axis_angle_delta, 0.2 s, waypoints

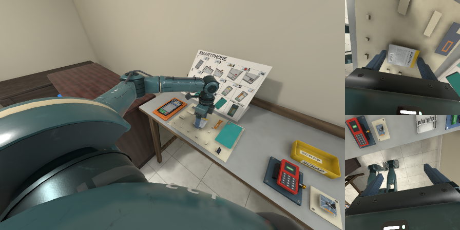R 330 -340 259, 0 0 -100, 0 -100 0, 110. L 511 229 21, 0 -1 -100, 99 11 0, 84. Base. Camera 91 56 460, 54 49 -68, 67 -74 0

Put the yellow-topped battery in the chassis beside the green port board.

left position: -0.1 0.1 0.0; gripper: 7.3
base: 0.0 0.0 0.0
